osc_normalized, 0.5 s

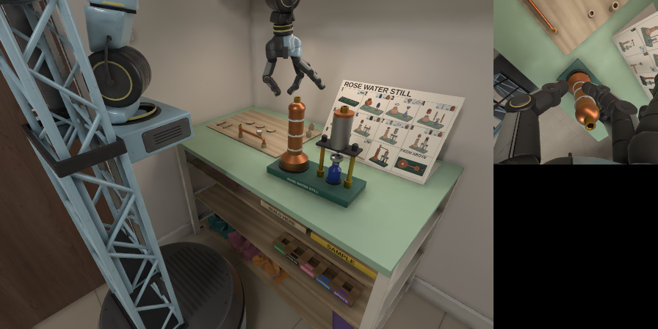R 528 -179 1045, 13 4 -99, 67 -74 6, 21, tips 0 -24 175, 30 121 159, 0 20 177, -30 122 159. Base. Camera -203 -708 1285, 60 61 -52, 69 -73 -5

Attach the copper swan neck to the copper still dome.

[0.119, 0.519, -0.431, -0.073, 0.058, 0.488, 0.69, 0.000, 0.000, 0.000, 0.000, 0.000, 0.000, 0.000, 0.000, 0.000, 0.000, 0.000, 0.000, 0.000, 0.000, 0.000]
